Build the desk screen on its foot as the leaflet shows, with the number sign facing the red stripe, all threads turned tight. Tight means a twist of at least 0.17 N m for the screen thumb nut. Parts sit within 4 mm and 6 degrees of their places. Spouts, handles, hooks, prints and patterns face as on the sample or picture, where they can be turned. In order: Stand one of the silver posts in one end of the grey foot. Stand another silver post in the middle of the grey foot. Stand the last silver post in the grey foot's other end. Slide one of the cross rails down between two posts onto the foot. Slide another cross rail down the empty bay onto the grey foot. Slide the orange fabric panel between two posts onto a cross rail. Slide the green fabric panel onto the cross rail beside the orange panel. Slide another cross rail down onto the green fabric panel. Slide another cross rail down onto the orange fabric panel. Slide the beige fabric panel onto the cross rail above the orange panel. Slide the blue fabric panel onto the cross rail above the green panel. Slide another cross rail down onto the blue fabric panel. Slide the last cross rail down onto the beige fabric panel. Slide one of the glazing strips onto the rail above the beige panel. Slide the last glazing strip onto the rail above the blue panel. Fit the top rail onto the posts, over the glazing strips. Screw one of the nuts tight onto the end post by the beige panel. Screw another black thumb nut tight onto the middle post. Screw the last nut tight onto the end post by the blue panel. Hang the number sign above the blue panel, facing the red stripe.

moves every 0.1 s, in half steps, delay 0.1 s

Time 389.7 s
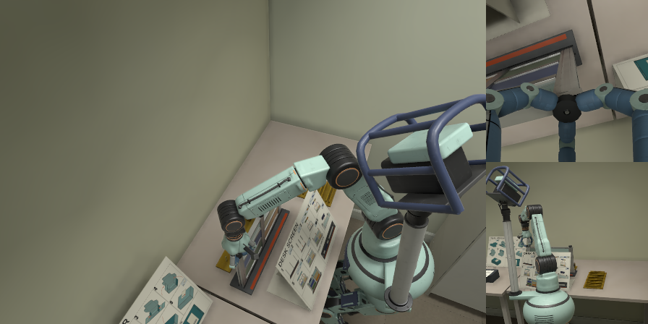C546 R480755382500600500400500493021t500481631i516509631m484509631e560666402

R502498501500604500500
R502498501500606500500
R503498500500604500500
R501498498500602500500
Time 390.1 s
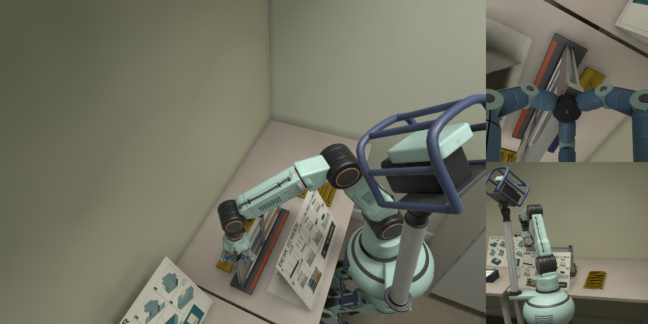C546 R480755382499600500425500566021t500481631i516509631m484509631e560666402

R501498498500604500500
R501496498500606500500
R500498500500604500500
R500498500500604500500
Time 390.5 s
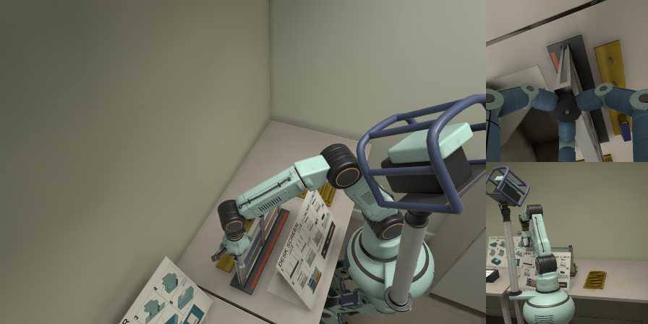C546 R480755382500600500483500599021t500481631i516509631m484509631e560667402

R500496500500604500500
R500498500500606500500i488493491
R500498500502604501500
R500496500502596501500
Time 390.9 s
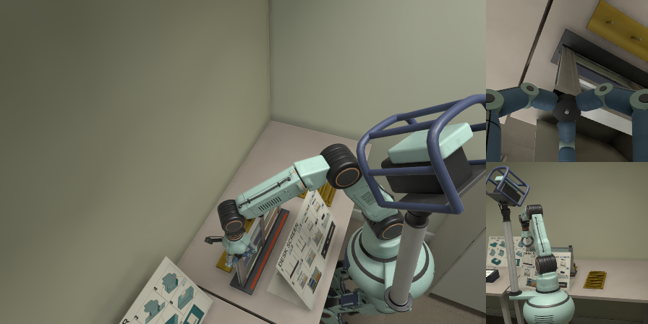C546 R480755382500600499565501576021t500481631i516509631m484509631e560666402

R500496500500562500500
hold
Rt500506497i490494493m510495494
Rt500504498i493495495m507496496
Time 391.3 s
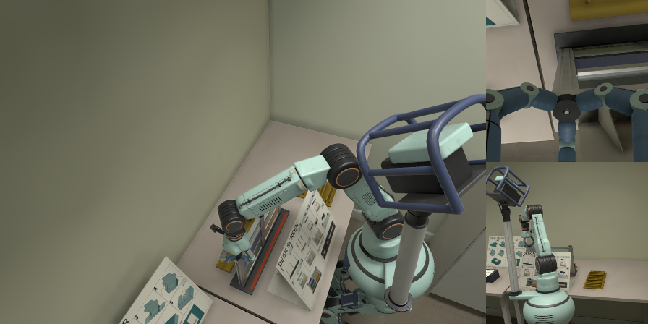C546 R480755382499600499588501547021t500481632i516509631m484510631e560666402

hold
Rt500505497
hold
hold
R500496500
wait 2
Rt500503498i496497497m504498497
R500496500500496500500t500499500i499500500m501500500
R500496500500482500500t500498500i502501500m498501500
R500498500500464500500t500496500i503502500m497502500
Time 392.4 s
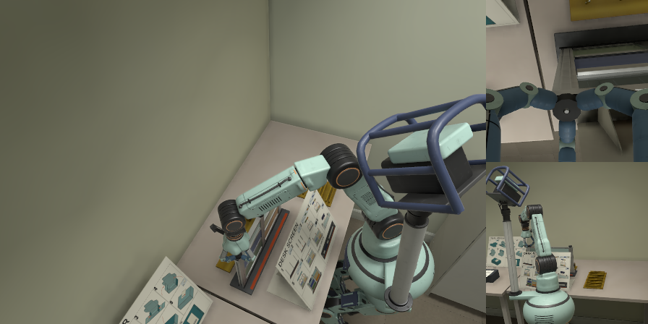C546 R480754382499600499587501550024t500479632i517510632m483510632e561666402

R500498500500434500500i503501499m497502499
R500500500500410500500t500497500
R500502500500400500500
R500502500500398500500i501501500m499500500
